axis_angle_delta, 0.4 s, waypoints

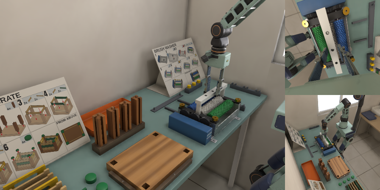R 399 59 169, 1 -2 -100, 100 0 1, 40. Base. Camera -48 1045 654, 60 -66 -45, -74 -68 0

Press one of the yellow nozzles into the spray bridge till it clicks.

position: 1.4 -1.1 4.6; rotation: -0.02 -0.01 1.00 0.7
